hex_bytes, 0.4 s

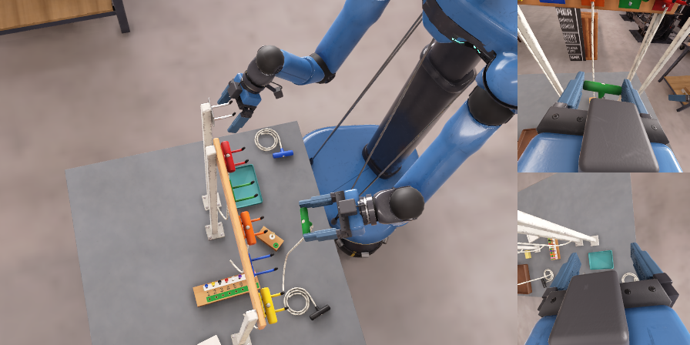R 5 1484 725, -47 82 -33, -30 20 93, 94. L 187 1248 350, -95 29 -11, -8 10 99, 69. Base. Camera 1804, 6 94 35, 100 -6 0

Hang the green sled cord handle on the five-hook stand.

800800800800800800000C909047ED970A426AB626800800800
